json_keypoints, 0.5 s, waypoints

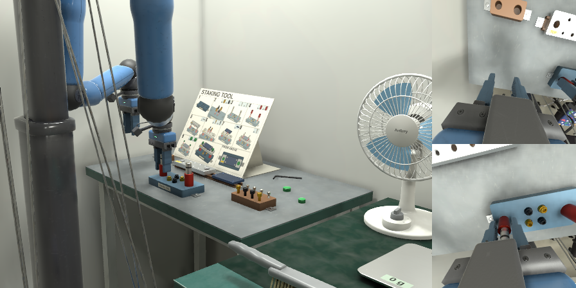R 304 93 54, 0 0 -100, -1 -100 0, 33. L 323 321 141, 0 0 -100, 1 -100 0, 40. Base. Camera -602 -1268 511, 62 75 -23, 77 -64 0
{"right": {"points": [304.7, 93.8, 174.1, 304.6, 119.7, 54.0, 304.3, 67.1, 54.2]}, "left": {"points": [323.3, 321.0, 260.8, 323.5, 291.4, 140.7, 323.2, 351.0, 140.8]}, "base": [0.0, 0.0, 0.000]}

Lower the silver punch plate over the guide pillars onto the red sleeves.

{"right": {"points": [303.5, 93.8, 227.1, 303.6, 119.8, 107.0, 303.3, 67.2, 107.1]}, "left": {"points": [350.0, 285.8, 250.5, 339.4, 250.2, 130.5, 360.7, 321.7, 130.6]}, "base": [-0.1, 0.0, 0.000]}
